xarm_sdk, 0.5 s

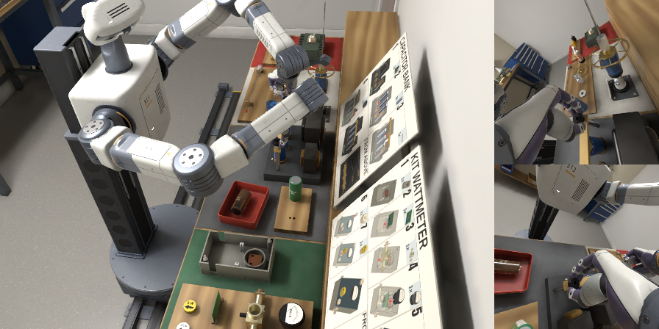R 522 -84 153, 1 0 -100, -79 62 -1, 16, tips 15 29 124, 24 59 126, 6 60 125, -10 43 56, -22 41 51. L 526 121 154, 0 0 -100, 39 -92 0, 16, tips 15 -31 125, 24 -60 126, 6 -62 125, -10 -43 56, -22 -41 51. Base. Camera 673 -1025 986, -18 70 -69, 98 19 -7
right.set_servo_cartesian([521.9, -84.0, 153.3, -179.7, 0.3, -128.1])
right.set_gripper_position(139)
right.move_thumb(15.2, 29.1, 124.2)
right.move_index(24.0, 59.2, 125.7)
right.move_middle(6.1, 60.3, 125.3)
right.move_ring(-10.1, 43.3, 55.6)
right.move_little(-21.7, 41.3, 51.0)
left.set_servo_cartesian([525.7, 121.3, 153.9, 179.9, -0.2, 22.7])
left.set_gripper_position(138)
left.move_thumb(14.8, -30.5, 124.5)
left.move_index(23.7, -59.7, 125.5)
left.move_middle(5.6, -62.5, 125.1)
left.move_ring(-10.1, -42.9, 55.8)
left.move_little(-21.8, -41.5, 50.7)
base.move(0.0, 0.0, 0.0)

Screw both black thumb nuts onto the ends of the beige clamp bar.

right.set_servo_cartesian([521.9, -83.9, 147.0, -179.7, 0.3, -128.0])
right.set_gripper_position(9)
right.move_thumb(16.8, 46.0, 119.1)
right.move_index(22.3, 50.3, 122.6)
right.move_middle(5.6, 52.5, 121.5)
right.move_ring(-10.4, 42.8, 55.7)
right.move_little(-21.2, 41.3, 51.0)
left.set_servo_cartesian([525.6, 121.2, 147.3, 179.9, -0.2, 22.7])
left.set_gripper_position(5)
left.move_thumb(16.9, -48.2, 118.8)
left.move_index(21.8, -50.1, 122.6)
left.move_middle(5.5, -55.6, 122.7)
left.move_ring(-10.4, -42.3, 56.0)
left.move_little(-21.2, -41.0, 51.6)
